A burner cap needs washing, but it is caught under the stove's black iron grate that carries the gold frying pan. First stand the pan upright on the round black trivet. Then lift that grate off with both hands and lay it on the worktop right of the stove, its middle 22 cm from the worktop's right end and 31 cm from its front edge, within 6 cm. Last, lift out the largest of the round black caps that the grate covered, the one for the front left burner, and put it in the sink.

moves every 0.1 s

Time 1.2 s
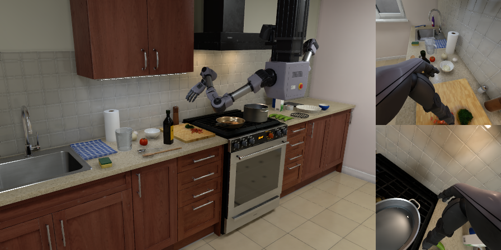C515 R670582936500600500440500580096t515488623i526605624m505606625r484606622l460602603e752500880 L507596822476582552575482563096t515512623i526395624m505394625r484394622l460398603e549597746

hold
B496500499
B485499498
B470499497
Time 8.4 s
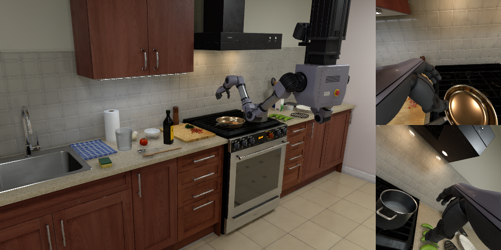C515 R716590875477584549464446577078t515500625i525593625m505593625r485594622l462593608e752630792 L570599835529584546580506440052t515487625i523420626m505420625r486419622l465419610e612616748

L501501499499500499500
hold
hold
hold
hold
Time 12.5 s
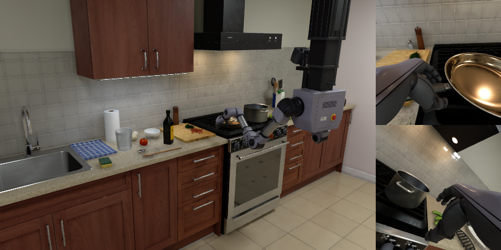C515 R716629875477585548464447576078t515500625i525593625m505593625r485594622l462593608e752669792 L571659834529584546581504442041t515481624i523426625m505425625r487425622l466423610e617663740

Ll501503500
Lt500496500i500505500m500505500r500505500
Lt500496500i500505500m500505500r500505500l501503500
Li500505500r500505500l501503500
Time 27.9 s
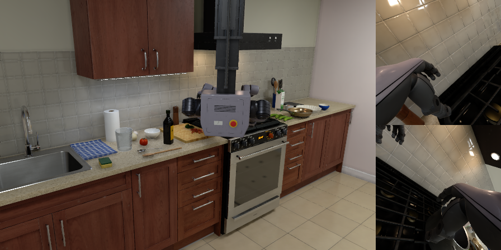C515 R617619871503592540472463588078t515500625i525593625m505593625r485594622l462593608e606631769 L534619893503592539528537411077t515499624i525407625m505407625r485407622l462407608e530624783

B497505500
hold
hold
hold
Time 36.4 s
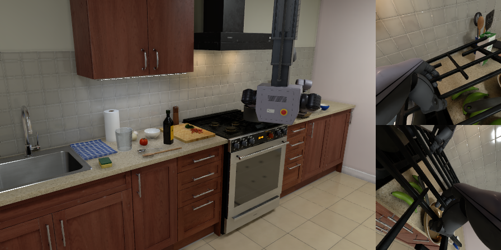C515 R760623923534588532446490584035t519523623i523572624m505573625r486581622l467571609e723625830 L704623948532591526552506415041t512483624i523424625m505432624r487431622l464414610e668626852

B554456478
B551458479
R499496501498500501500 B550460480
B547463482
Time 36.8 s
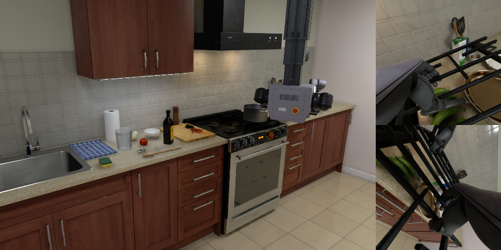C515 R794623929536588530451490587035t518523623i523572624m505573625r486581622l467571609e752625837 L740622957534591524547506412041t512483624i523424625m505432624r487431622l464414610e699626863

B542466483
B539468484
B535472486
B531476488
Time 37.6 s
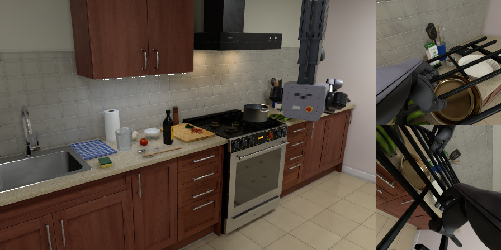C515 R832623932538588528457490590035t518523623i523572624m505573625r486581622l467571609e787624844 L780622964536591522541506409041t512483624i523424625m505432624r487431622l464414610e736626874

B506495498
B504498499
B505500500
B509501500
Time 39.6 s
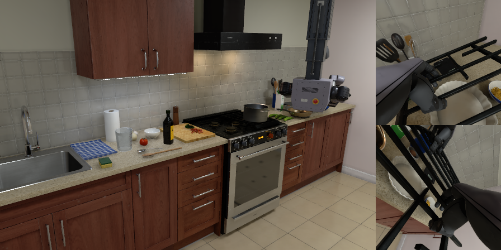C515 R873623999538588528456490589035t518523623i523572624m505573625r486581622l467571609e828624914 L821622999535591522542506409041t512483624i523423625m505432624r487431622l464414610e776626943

B577503501
B578503502
B578503502
B578504502
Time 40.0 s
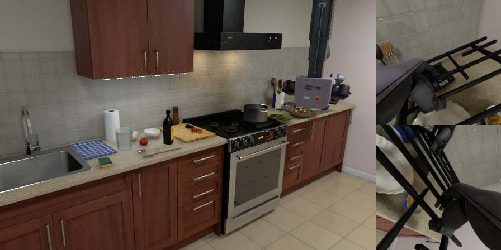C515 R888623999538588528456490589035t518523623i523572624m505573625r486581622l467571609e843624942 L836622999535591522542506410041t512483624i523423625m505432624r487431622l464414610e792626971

B578504502
B578504502
B578503501
B577503501
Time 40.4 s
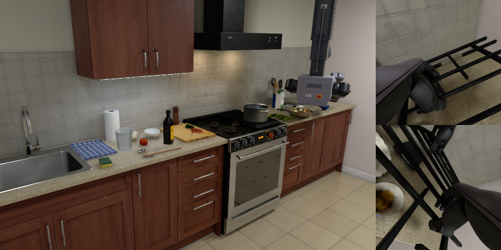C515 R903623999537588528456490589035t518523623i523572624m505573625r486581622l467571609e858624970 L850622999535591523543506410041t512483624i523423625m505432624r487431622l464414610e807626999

B575503501
B572503502
B569503502
R502494501 B566503502
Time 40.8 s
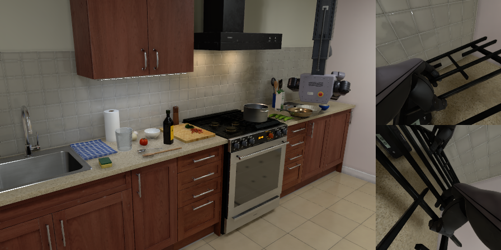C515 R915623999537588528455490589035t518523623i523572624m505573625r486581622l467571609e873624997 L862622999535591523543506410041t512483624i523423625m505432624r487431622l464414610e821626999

B562503501
B559502501
B554502501
B551502501
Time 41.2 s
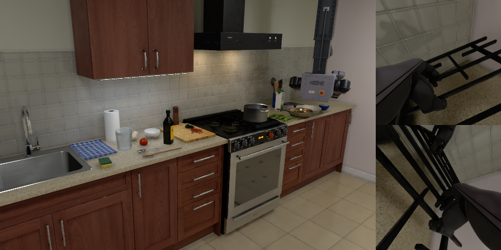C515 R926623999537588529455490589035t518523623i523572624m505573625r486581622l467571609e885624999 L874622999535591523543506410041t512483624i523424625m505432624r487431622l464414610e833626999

B547502501
B543502501
B538502501
B531501501
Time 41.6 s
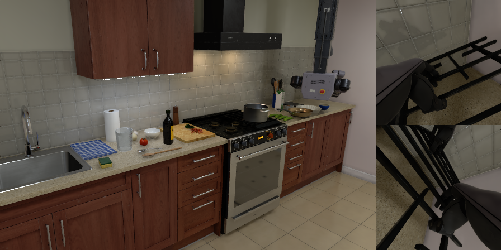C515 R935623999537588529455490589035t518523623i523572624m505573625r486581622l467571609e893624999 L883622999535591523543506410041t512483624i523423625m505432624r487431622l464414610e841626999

B522502501
B511505500
B503506500
B500505500
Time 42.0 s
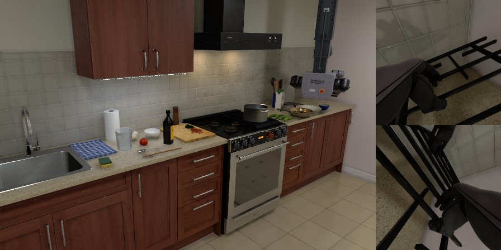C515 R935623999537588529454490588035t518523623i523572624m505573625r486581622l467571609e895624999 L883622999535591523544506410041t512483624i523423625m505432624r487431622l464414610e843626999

hold
hold
hold
hold
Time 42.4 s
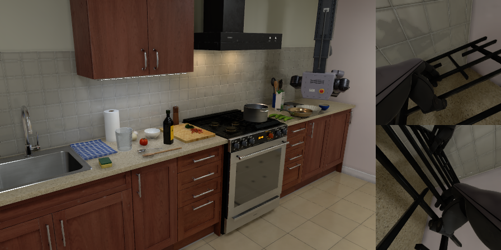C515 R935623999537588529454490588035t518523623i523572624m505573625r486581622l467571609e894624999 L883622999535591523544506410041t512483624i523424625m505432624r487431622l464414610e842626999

hold
hold
R503503504500500500500 L502503504499500500500
R505514507499499501500 L504514505499499501500
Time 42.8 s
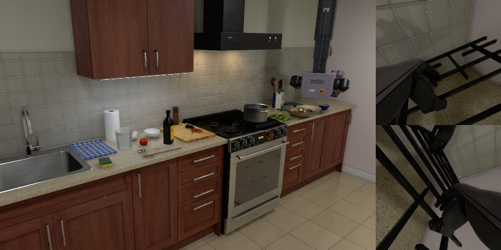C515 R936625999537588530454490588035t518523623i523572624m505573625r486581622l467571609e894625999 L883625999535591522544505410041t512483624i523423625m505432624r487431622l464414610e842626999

R507528509497499502500 L506527507498499502500
R509534510496499502500 L507532509498499502500
R509538511496499502500 L508536510497499502500
R509538512496499502500 L507537510497499502500
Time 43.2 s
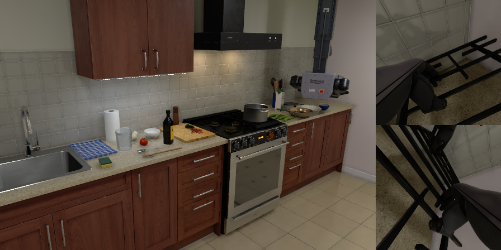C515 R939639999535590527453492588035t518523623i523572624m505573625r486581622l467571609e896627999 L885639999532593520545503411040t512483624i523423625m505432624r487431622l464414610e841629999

R508539511496499502500 L507538509498499501500
R508539510497499502500 L506538509498499501500
R507539509497499502500 L505538508498499501500
R505538508 L504537507499499501500
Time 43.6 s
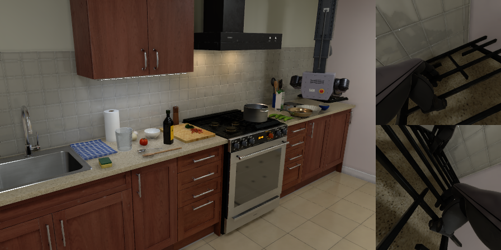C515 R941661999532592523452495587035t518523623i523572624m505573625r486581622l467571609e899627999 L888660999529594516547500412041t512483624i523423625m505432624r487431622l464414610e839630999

R504533506498499501500 L503532506
R503530504 L502528504
R502519503 L502518504500500500500
R501511503 L501510504
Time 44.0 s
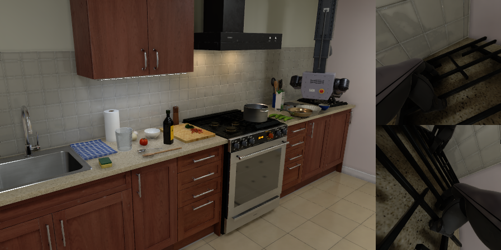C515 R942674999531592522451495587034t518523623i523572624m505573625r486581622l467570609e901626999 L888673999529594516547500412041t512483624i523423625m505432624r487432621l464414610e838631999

R501501504 L501500504
hold
hold
hold
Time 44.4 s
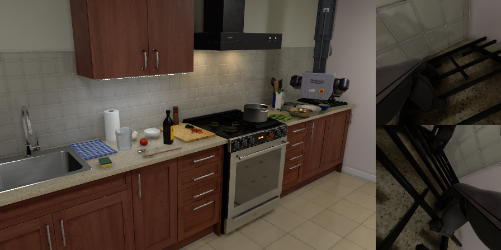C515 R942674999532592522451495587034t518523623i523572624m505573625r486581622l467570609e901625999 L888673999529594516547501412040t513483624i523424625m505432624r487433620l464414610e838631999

R500493501500500500500 L500493501500500500500
hold
Rt501526493i499484497r500495499
hold
R500493502500500500500 L500493502500500500500
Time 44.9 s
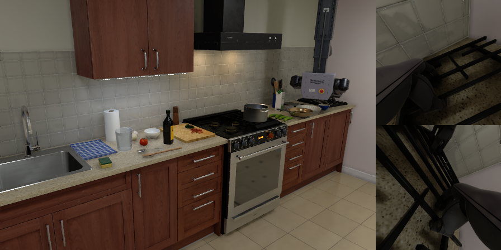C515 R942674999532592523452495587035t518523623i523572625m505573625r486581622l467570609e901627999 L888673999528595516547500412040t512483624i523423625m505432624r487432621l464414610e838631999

hold
hold
L501493503
hold
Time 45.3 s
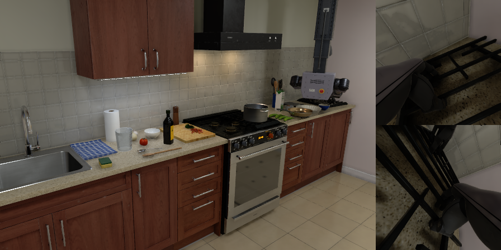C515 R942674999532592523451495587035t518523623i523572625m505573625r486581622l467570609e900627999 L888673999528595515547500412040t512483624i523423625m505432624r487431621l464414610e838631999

R502499504t500513497i499491499m500497499r500498500 L502498503t502484497i499509498m500502499r500501500
Rt500501500i500499500m500499500r500500501 Lt500501500i500501500m500501500r500501500
Rt500499500i500501500m500501500r500501500l500501500 L502498503i500499500m500499500r500499500
Rl500502500 Lr500498501l500499500
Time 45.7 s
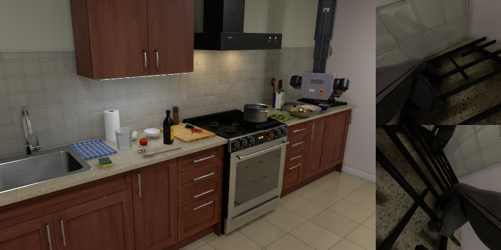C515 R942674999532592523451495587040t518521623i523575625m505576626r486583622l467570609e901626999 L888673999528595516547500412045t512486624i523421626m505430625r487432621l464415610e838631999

Rt499500500m500501499r500501499 Lt500499500i500499500m500499500r500497501l500498500
Rt499500500i500499500r500501500l500502500 Lt500499500m500499500r500497501l499497500
Rt500496501i500503500m500502499r500505500l499505500 Lt501503500i500496500m500495500r499492501l499496499
Rt498490501i501508500m500505499r499509500l498508500 Lt502506500i501492500m500487500r499486501l499493497
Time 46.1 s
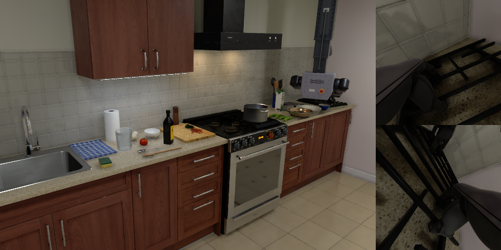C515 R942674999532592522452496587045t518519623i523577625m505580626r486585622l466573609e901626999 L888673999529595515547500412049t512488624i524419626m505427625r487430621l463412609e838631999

Rt497485501i501513500m500509499r499510500l497513500 Lt503509500i501488499m500482499r498478500
Rt497485500i501512500m500509499r499509500l498512500 Li501493499m500483498r499485499l498492497
Rt498494500i500505500m500505500r499508500 Lt501503500i500499500m500494500r499494500l499494498
Ri500499500m500501500r500501500 Lt500499500i500503500m500501500r500501500l499496498
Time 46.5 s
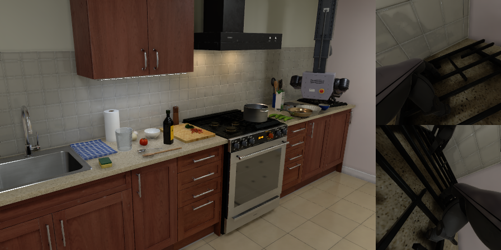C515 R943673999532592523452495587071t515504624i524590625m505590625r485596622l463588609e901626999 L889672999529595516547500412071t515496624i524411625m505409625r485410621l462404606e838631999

R499498499t500499500i500501500m500501500r500502500l499503499 L500497500500500500500t500502500i500499500m500500501r500499500l499496498
R500491499499500501500t500497500i500504500m500503500r500503500l499504499 L500490500t500505500i500495500m500496500r500495500l499496498
R501478500r500503500 L500478501501500500500
R501465500500501501500t500498500i500502500r500501500 L499465501501501500500m500497500l500499500
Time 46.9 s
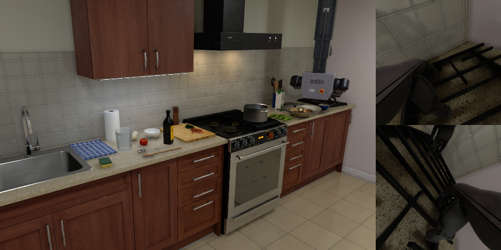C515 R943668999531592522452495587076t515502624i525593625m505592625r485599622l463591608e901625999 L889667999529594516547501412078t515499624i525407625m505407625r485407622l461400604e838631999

R501454498502503502500r500498500 L496454501503503502500l500501501
R502448496504506505500r500497500 L492448501504506504500
R504447494505509507500r500497500 L488448502506509506500l500502501
R505447492507512509500r500497500 L486447503508511507500l500502501
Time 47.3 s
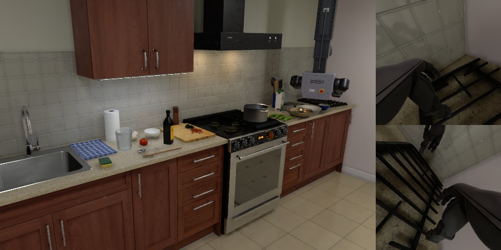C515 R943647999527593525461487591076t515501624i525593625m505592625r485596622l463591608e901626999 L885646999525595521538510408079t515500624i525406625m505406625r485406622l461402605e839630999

R505452492508513510500r500497500 L483452503509512508500
R505457491508513510500 L483457502510513509500l501502501
R505460491507513510500 L482460503510513509500l501502501
R505460491508513510500 L482460503510514509500l501503501
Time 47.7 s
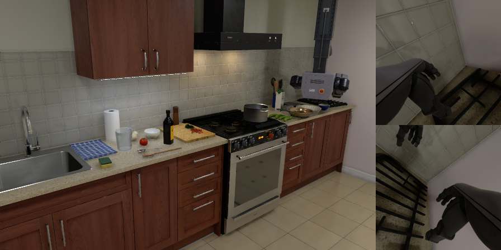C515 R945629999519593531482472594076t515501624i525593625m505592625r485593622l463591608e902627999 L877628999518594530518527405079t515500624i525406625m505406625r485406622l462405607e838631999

R505464492507513510500 L483463503509513508500
R504469493506511509500 L486469502508511507500l500502501
R503479495504507506500 L491479502506507505500l500501501
R501490498 L495489501503503503500
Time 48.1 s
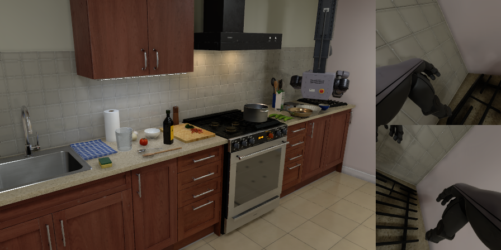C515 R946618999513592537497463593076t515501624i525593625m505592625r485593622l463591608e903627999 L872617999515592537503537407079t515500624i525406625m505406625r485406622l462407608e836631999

R500498500501501500500
hold
hold
Ll500499500 B498500500
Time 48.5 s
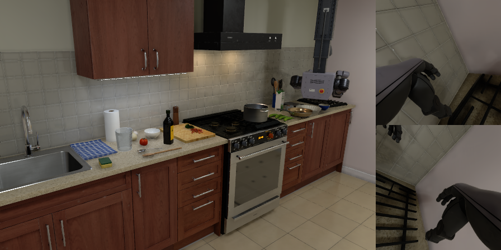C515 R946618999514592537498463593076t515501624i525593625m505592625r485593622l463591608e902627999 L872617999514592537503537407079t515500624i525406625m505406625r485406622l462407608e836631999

B494498502
B487496504
B479493507
L500501499 B472491509
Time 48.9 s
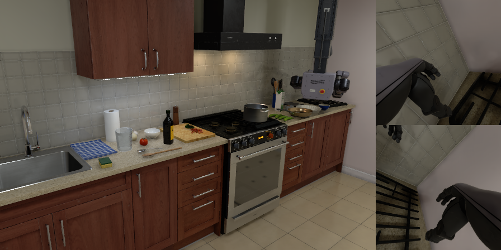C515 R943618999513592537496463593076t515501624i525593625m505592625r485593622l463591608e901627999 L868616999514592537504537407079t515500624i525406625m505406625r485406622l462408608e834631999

B465488511
B459486512
R500500499 B453484514
B447482516
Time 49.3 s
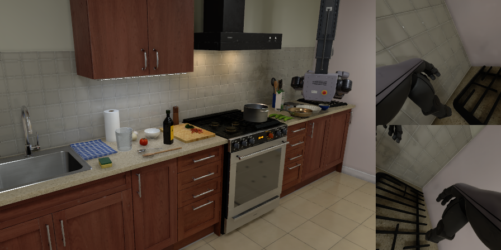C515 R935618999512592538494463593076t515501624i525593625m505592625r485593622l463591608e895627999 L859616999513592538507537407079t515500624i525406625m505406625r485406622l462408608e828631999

B442481518
B438479519
B436478520
B432476521
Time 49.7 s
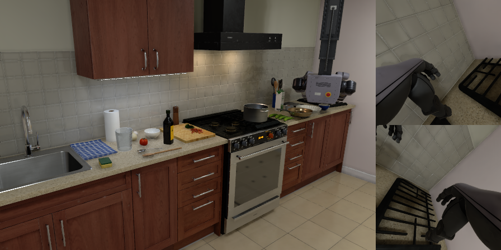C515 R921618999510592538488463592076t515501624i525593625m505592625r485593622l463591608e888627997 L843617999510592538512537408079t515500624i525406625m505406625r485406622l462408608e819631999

B430476522
B427475522
B428475522
B427475523
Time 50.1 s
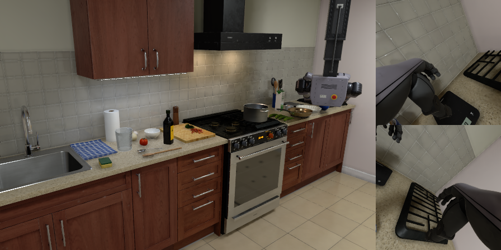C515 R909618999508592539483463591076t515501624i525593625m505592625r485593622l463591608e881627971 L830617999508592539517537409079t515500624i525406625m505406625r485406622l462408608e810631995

B428475523
B429476522
B433477520
B437478519
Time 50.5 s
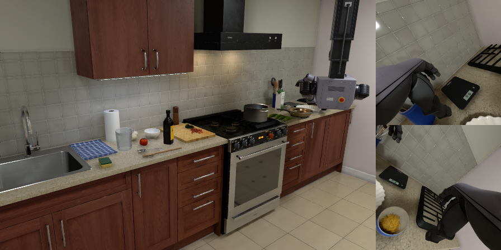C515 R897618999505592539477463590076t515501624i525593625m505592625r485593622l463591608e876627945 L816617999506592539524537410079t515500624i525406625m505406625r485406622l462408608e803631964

B440479519
B444481518
B448483516
B453485514
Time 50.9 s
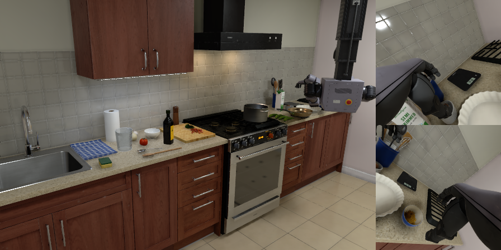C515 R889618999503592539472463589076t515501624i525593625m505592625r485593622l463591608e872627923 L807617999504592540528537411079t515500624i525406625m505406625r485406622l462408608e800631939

B459487512
B466488511
B473491509
B480493506
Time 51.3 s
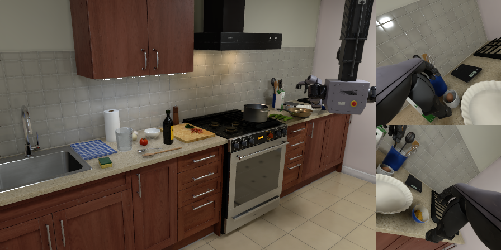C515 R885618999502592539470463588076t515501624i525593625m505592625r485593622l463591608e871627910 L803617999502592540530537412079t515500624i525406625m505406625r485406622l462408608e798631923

B488496503
B494499502
B496504506
B492511515
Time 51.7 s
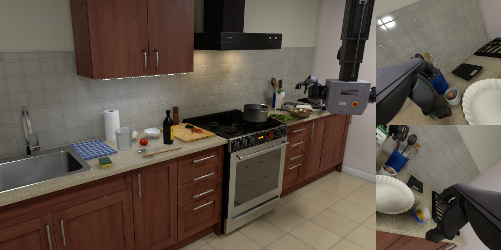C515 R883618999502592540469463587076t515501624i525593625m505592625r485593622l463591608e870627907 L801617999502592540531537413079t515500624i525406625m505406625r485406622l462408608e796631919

B484520527
B476528537
B470534547
B464541556
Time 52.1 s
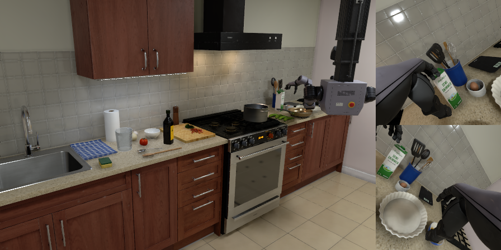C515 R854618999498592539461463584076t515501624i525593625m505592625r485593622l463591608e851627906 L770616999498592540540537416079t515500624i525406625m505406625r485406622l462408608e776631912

B460545563
B456550569
B453552574
B452553575
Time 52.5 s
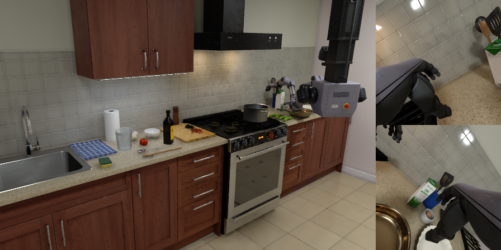C515 R788618998489592538443463574076t515501624i525593625m505592625r485593622l463591608e813627899 L705617986490592538557537427079t515500624i525406625m505406625r485406622l462408608e738631890

B452553575
R502500500500500500500 B452554576
B455551571
R502499501 B456549569
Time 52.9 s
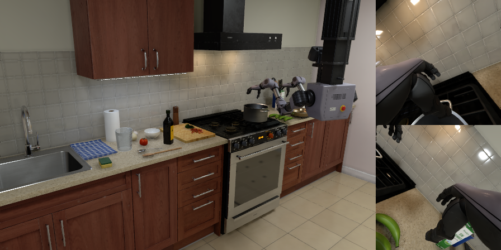C515 R728618975482592535429463560076t515501624i525593625m505592625r485593622l463591608e773627883 L650617946482592535571537440079t515500624i525406625m505406625r485406622l462408608e702631858

B462543560
B466538554
B472532545
B479525535
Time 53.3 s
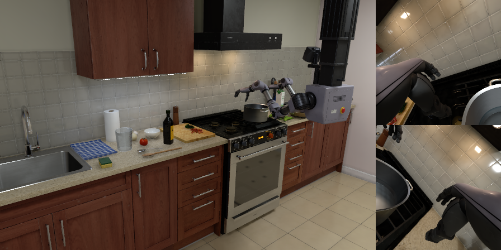C515 R694618953477592532422463550076t515501624i525593625m505592625r485593622l463591608e747627865 L620617914477592533578537450079t515500624i525406625m505406625r485406622l462408608e681631830

B486517524
B493509513
hold
hold
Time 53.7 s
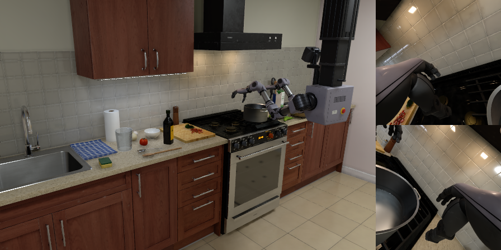C515 R683618945476592531419463546076t515501624i525593625m505592625r485593622l463591608e740627860 L611617902476592532581537454079t515500624i525406625m505406625r485406622l462408608e676631821

hold
hold
R502501499 L499501498t500499500i500501500m500501500r500501500l500499500
R514502495500503501500 L495507491497503499500t500503500i500497500m500497500r500497500l499497499
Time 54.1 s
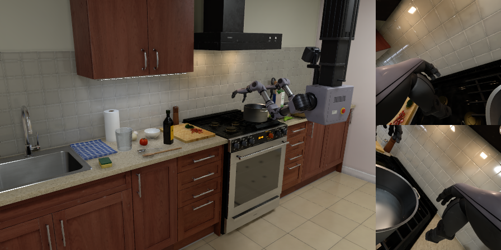C515 R684618946476592531420463547076t515501624i525593625m505592625r485593622l463591608e740627860 L611617903476592531581537454078t515500624i525407625m505406625r485406622l462407608e676631822

R528505489500506503500 L489514481494507497500t500507500i501494500m500494500r499494500l499495498
R539508482501509504500 L483521472492509496500t500508500i501493500m500492500r499492500l499494497
R545510480501510505500 L481524468490511495500i500495500
R548510480500511505500 L480525466490511495500
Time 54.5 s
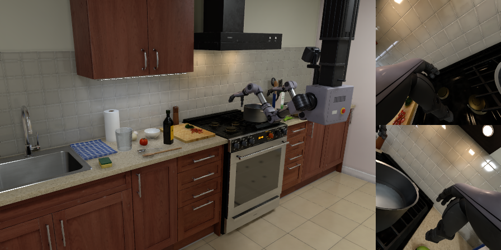C515 R700621939474590536429457556076t515501624i525593625m505592625r485593622l463591608e745641855 L604626891485596523575526439094t515508624i526399625m505398625r484399622l461404606e668637817

R551510480500511504500 L479526465489512495500i500499500r500499500
R551510479500511504500 L479527466489512495500
R551510478500511504500 L480528466489512495500
R550509479501511505500 L482531468490511495500
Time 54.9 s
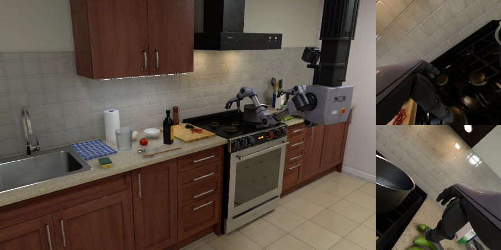C515 R720624930474588540441453566076t515501624i525593625m505592625r485593622l463591608e756655848 L596637877494599510564511424095t515508624i526398625m505398625r484398622l462404606e656642807

R551510479501512505500 L482535470491510495500
R549510479500511505500 L486538476493507496500
R547509480500511504500 L489538482495506497500
R542508483500509503500 L495535491
